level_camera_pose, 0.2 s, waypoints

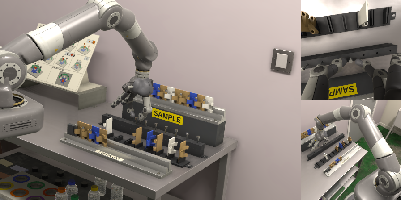R -5 685 2013, -5 100 5, -69 -7 72, 25, tips 0 -25 176, 30 121 161, 0 23 178, -30 123 159. Base. Camera 775, 2 29 96, 100 -8 0
R499671753495600505431493572025t500500500i500500500m500500500r500500500 B500500500

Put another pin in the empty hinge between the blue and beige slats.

R499671753495600505431493572021t500503500i500503497m500496500r500502498
